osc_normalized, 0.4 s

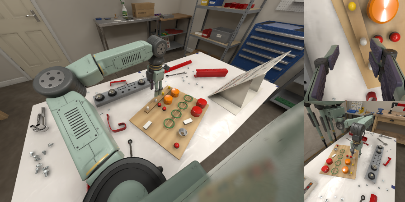R 616 -274 100, 1 0 -100, -100 -5 -1, 55. Base. Head -29 48. Camera 225 -38 505, 59 -32 -74, -48 -88 0

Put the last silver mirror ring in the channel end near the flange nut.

[-0.575, -0.012, 0.002, 0.000, 0.000, 0.000, 0.08, 0.000, 0.000, 0.000, 0.000, 0.000]
